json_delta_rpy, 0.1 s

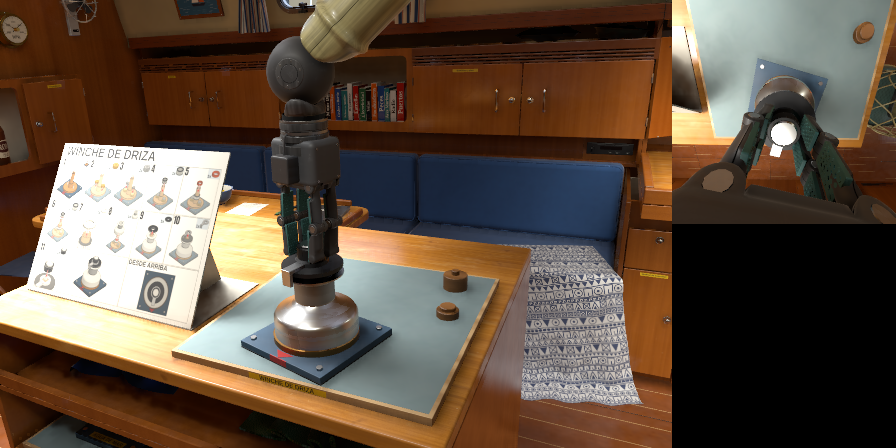R 839 -79 170, 0 1 -100, -97 22 0, 36. Base. Camera 446 522 435, 48 -82 -32, -87 -49 -5

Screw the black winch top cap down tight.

{"arm": {"rotation": {"roll": 0.1, "pitch": -0.2, "yaw": -5.2}, "grip": 0.24}}
